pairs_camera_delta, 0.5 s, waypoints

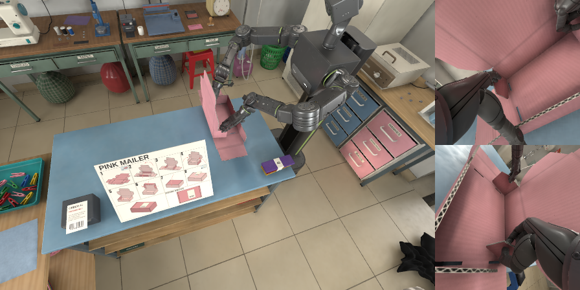R -39 -245 1242, -32 49 81, -25 78 -57, 0, tips 15 30 91, 16 41 91, 6 38 52, -9 36 47, -18 35 43. L 82 -105 1144, -5 53 85, 92 -31 25, 81, tips 13 31 89, 17 -110 90, 5 -111 91, -10 -110 89, -26 -105 69. Base. Camera 1777, 6 -54 -84

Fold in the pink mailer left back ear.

R: position x=-2 y=-12 z=+7 rotation rx=+0.6 ry=-5.5 rz=-8.7 thumb thumb_x=+3 thumb_y=+22 thumb_z=-15 index index_x=+5 index_y=-18 index_z=-16 middle middle_x=+0 middle_y=+0 middle_z=+1 ring ring_x=+0 ring_y=-1 ring_z=+0 little little_x=+0 little_y=+0 little_z=+0 | L: position x=+0 y=+0 z=+1 rotation rx=+0.1 ry=+0.0 rz=+0.0 thumb thumb_x=+0 thumb_y=+0 thumb_z=-1 index index_x=+0 index_y=+0 index_z=+0 middle middle_x=-3 middle_y=+1 middle_z=+0 ring ring_x=+1 ring_y=+1 ring_z=+0 little little_x=+0 little_y=+0 little_z=+0 | base forward=+0 left=+0 turn_left=+0.0
